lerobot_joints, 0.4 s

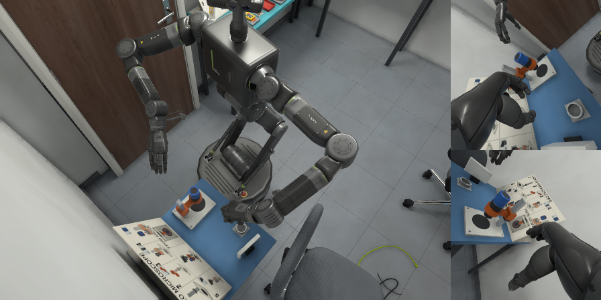R joints 77 28 -97 109 -148 37 -137, 450 66 988, 29 19 -94, 45 84 31, 96, tips 15 -12 123, 21 106 124, 4 106 125, -13 107 122, -28 104 102. L joints 48 93 -61 97 130 -56 -91, 376 451 1007, 24 3 -97, -27 96 -4, 34, tips 16 -24 124, 23 -73 125, 6 -73 125, -10 -40 66, -21 -39 59. Torso joints 382. Base. Camera 590 708 2126, -29 -40 -87, -78 62 -2
{"right_j1.pos": 76.9, "right_j2.pos": 28.4, "right_j3.pos": -97.2, "right_j4.pos": 108.7, "right_j5.pos": -148.0, "right_j6.pos": 37.1, "right_j7.pos": -137.1, "right_grip.pos": 100, "right_thumb_x.pos": 14.9, "right_thumb_y.pos": -12.1, "right_thumb_z.pos": 123.1, "right_index_x.pos": 21.1, "right_index_y.pos": 105.7, "right_index_z.pos": 124.2, "right_middle_x.pos": 4.0, "right_middle_y.pos": 106.3, "right_middle_z.pos": 125.3, "right_ring_x.pos": -12.5, "right_ring_y.pos": 106.7, "right_ring_z.pos": 121.6, "right_little_x.pos": -28.2, "right_little_y.pos": 104.4, "right_little_z.pos": 102.2, "left_j1.pos": 47.7, "left_j2.pos": 92.6, "left_j3.pos": -61.2, "left_j4.pos": 96.5, "left_j5.pos": 129.9, "left_j6.pos": -55.6, "left_j7.pos": -91.1, "left_grip.pos": 35, "left_thumb_x.pos": 15.5, "left_thumb_y.pos": -24.3, "left_thumb_z.pos": 124.0, "left_index_x.pos": 23.5, "left_index_y.pos": -73.3, "left_index_z.pos": 125.0, "left_middle_x.pos": 5.9, "left_middle_y.pos": -73.3, "left_middle_z.pos": 124.5, "left_ring_x.pos": -10.0, "left_ring_y.pos": -40.4, "left_ring_z.pos": 65.6, "left_little_x.pos": -21.3, "left_little_y.pos": -39.3, "left_little_z.pos": 59.0, "t1.pos": 381.6, "forward.pos": 0.0, "left.pos": 0.0, "turn_left.pos": 0.0}

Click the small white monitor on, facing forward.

{"right_j1.pos": 76.9, "right_j2.pos": 28.4, "right_j3.pos": -97.3, "right_j4.pos": 108.7, "right_j5.pos": -148.0, "right_j6.pos": 37.0, "right_j7.pos": -137.1, "right_grip.pos": 100, "right_thumb_x.pos": 14.9, "right_thumb_y.pos": -12.0, "right_thumb_z.pos": 123.1, "right_index_x.pos": 21.1, "right_index_y.pos": 105.6, "right_index_z.pos": 124.3, "right_middle_x.pos": 3.9, "right_middle_y.pos": 106.3, "right_middle_z.pos": 125.3, "right_ring_x.pos": -12.6, "right_ring_y.pos": 106.7, "right_ring_z.pos": 121.6, "right_little_x.pos": -28.2, "right_little_y.pos": 104.3, "right_little_z.pos": 102.2, "left_j1.pos": 47.4, "left_j2.pos": 83.6, "left_j3.pos": -60.6, "left_j4.pos": 71.1, "left_j5.pos": 129.8, "left_j6.pos": -76.1, "left_j7.pos": -112.1, "left_grip.pos": 39, "left_thumb_x.pos": 14.8, "left_thumb_y.pos": -20.4, "left_thumb_z.pos": 124.1, "left_index_x.pos": 24.2, "left_index_y.pos": -73.4, "left_index_z.pos": 125.6, "left_middle_x.pos": 5.9, "left_middle_y.pos": -73.5, "left_middle_z.pos": 125.2, "left_ring_x.pos": -10.0, "left_ring_y.pos": -40.4, "left_ring_z.pos": 65.9, "left_little_x.pos": -21.2, "left_little_y.pos": -39.3, "left_little_z.pos": 59.4, "t1.pos": 381.6, "forward.pos": -0.2, "left.pos": 0.0, "turn_left.pos": 0.0}
